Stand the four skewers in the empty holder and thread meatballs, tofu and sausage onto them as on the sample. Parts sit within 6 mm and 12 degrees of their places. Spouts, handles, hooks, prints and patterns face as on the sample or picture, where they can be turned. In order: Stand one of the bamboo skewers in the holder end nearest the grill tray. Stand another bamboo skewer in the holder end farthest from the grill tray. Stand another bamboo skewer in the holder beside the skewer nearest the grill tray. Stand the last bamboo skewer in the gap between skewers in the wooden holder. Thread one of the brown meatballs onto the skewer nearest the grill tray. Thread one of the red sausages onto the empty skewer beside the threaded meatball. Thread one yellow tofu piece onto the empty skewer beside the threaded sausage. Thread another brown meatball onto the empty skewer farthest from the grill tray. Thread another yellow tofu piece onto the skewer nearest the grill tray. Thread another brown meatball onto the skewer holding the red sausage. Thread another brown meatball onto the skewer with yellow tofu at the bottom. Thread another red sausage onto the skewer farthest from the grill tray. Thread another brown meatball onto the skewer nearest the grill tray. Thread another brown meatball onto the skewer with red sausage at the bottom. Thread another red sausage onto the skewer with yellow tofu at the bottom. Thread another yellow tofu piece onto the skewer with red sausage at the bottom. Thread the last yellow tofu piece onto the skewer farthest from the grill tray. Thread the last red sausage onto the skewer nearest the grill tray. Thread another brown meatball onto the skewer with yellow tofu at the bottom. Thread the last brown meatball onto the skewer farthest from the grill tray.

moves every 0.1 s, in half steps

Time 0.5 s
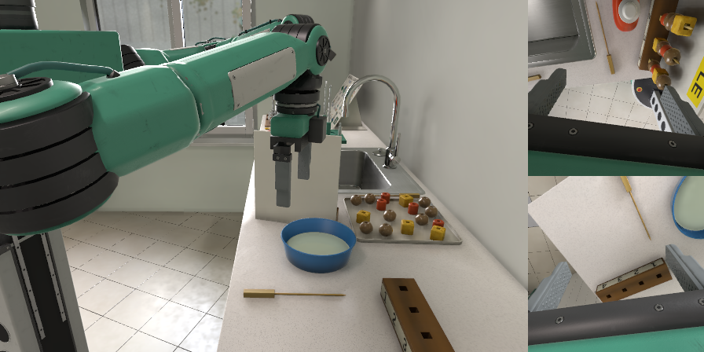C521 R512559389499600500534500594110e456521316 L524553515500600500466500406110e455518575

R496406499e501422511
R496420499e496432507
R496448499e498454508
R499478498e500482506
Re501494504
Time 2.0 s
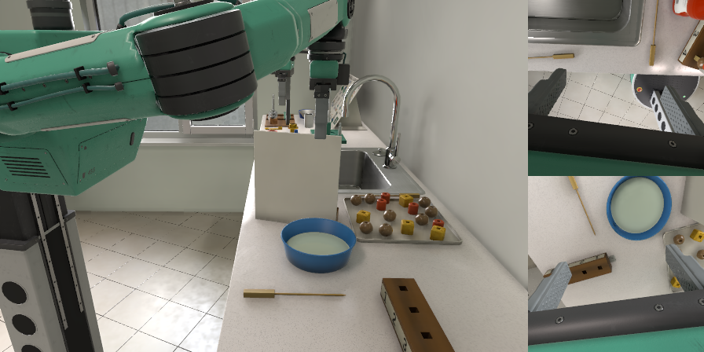C521 R528545424499600500518501598110e483506344 L518553550500600500483500402110e439518598

B516540571
B517542575
B517545580
R497498497 B517546581
B518546581
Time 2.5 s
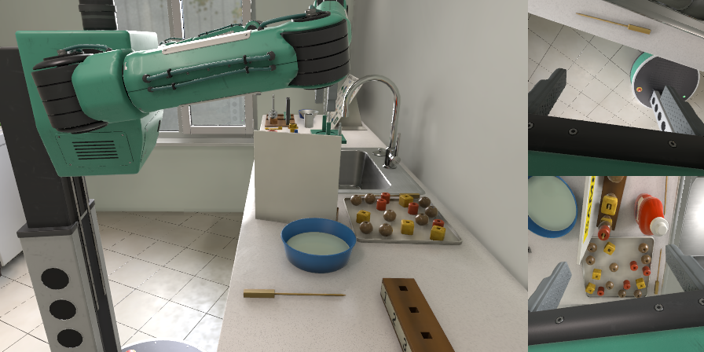C521 R538545494499600499486501599110e518506397 L490553611500600500514500401110e405519629

B518546581
B517545579
B516543575
B516539570
B515536565
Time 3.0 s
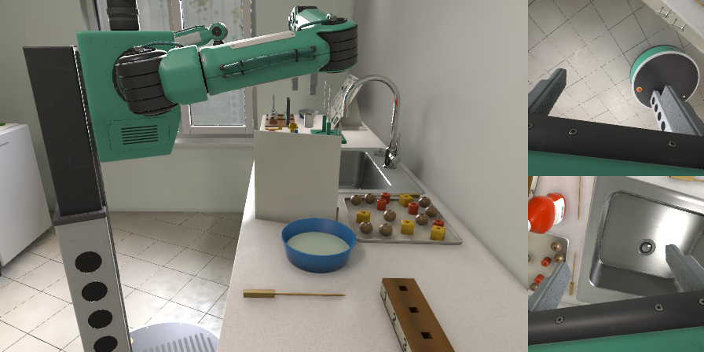C521 R529545557500600499459501591110e538506459 L450553655500600500541499409110e363519650

B513532557
B511528550
B509522540
B507517531
B505511520
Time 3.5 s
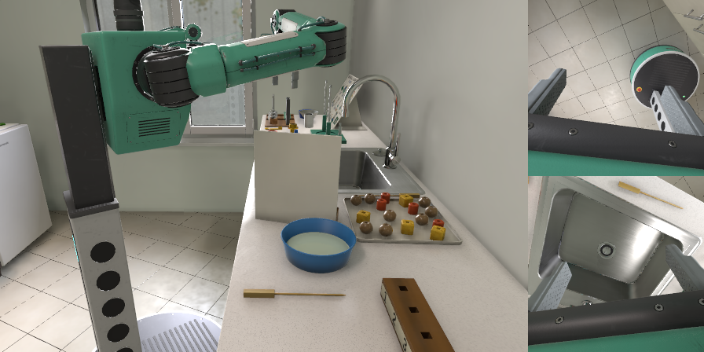C521 R517545589500600499446501584110e540506497 L423553675501600500554499416110e335518656

B503506510
hold
hold
hold
hold
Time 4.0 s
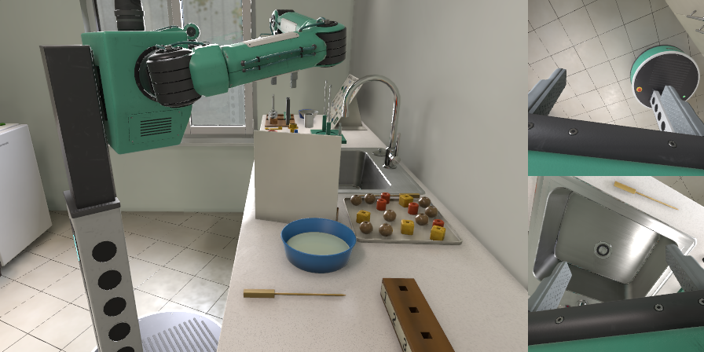C521 R516545591500600499445501583110e540506502 L422552675500600500555500417110e333518656

hold
hold
hold
hold
R496516499503518497460
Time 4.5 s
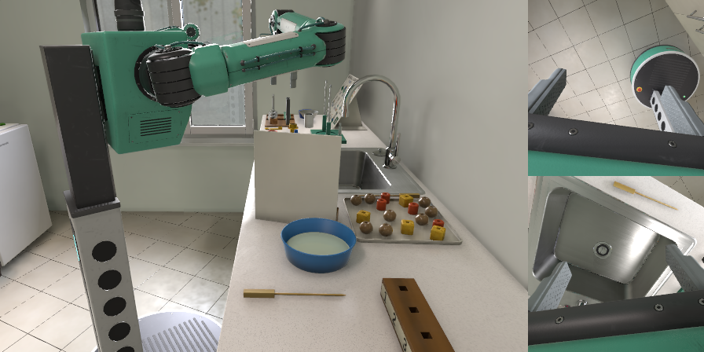C521 R516545591500600499446501584110e540506502 L422552675500600500555500417110e333518656

R493534504504536491460
R490550506505550487460
R488556505506560485460
R488560505504564485460 L499498498
R486560505502564484480
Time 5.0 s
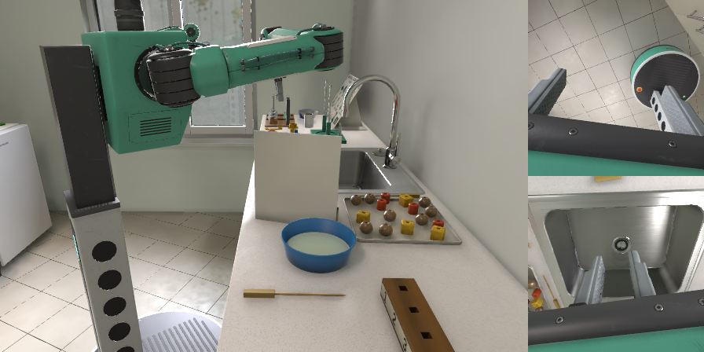C521 R514560593513599499495501600026e539509505 L422552676500600500555500417110e333518656

R486562505502564484500
R487562503500564484500
R487562501496566484500
R487560501494564484500
R485560500491564485500
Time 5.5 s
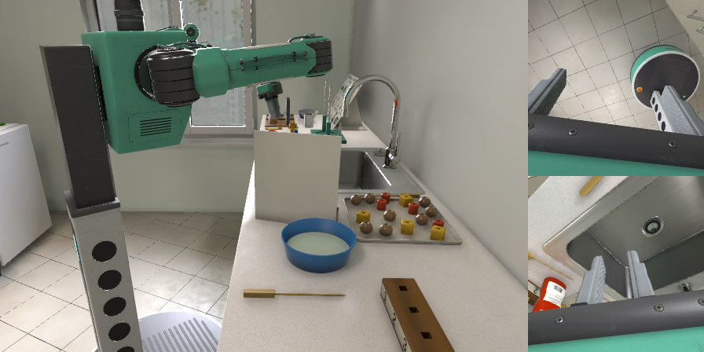C521 R510577595524596484552501585026e534515516 L422553676500600500555500417110e333518656

R484560500491564487500
R482560499491564487500e464514550
R482560497488564489500e459510555
R482558499486564490500e461528548
R480562499486564492500e458532551
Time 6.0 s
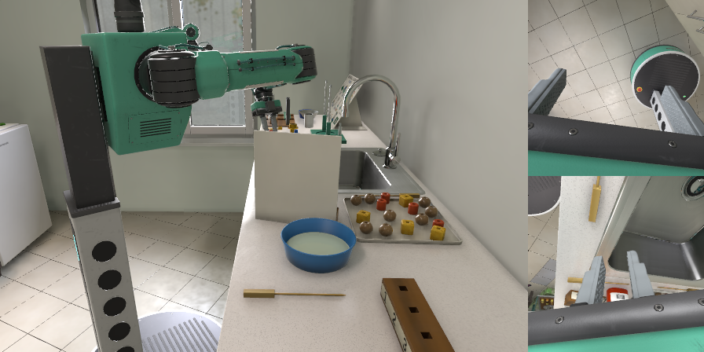C521 R505593595517590460591501541026e525521529 L422552676500600500555500417110e333519656

R479564501485564494500e457538545
R480568499486560496500e461552539
R484574498490540497500e469562525
R494568498496518499500
R497542497
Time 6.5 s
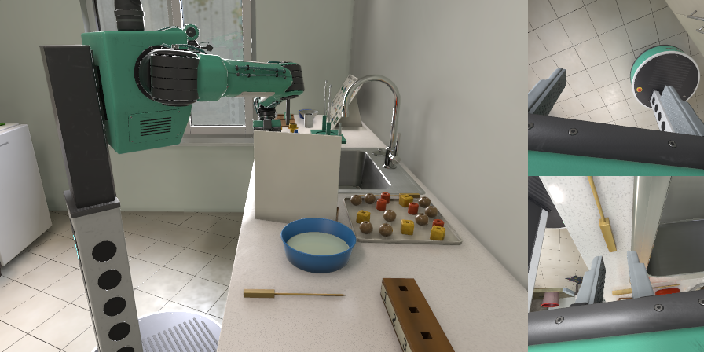C521 R502612596502585448600500505026e517534537 L422553676500600500555500417110e333518656

R499512496
hold
hold
hold
hold
R499496498
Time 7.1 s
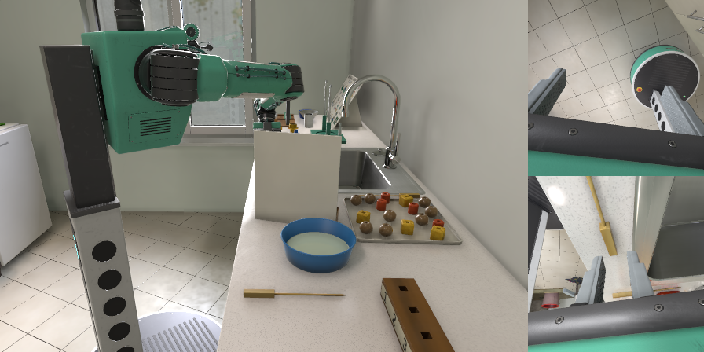C521 R502612596503586448600500505026e517535537 L422553676500600500555500417110e333518656

hold
R499496496
hold
hold
hold
R490520489498500499500
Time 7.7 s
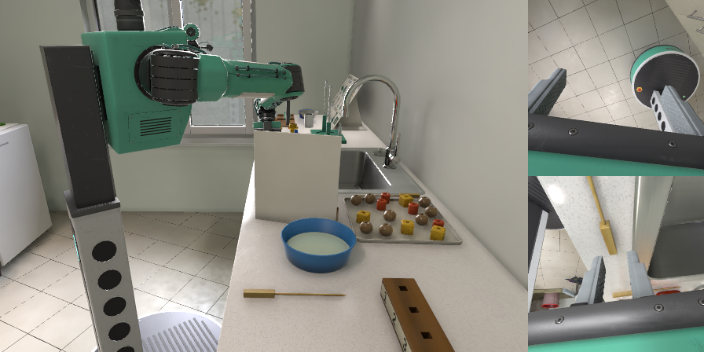C521 R502612596503586448600500505026e517534536 L422553676500600500555500417110e333518656

R482542483
R485550486
R494542492
R499536496
R499530496
